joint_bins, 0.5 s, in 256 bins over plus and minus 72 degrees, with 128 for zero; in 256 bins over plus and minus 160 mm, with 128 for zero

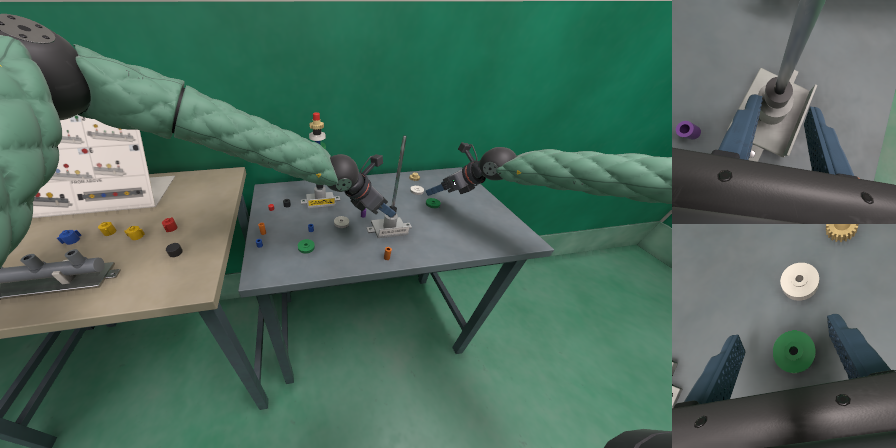R joints 107 74 -120 103 -91 29 2, 832 -496 73, 63 33 -71, 46 -89 0, 76. L joints 109 10 -121 101 -88 15 16, 724 -273 94, 15 -69 -70, -98 -22 0, 40. Torso joints 517. Camera 147 -22 546, 76 -13 -64, -18 -98 0

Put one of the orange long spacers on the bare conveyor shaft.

128 128 128 128 129 128 127 176 118 136 138 149 75 144 174 102 127
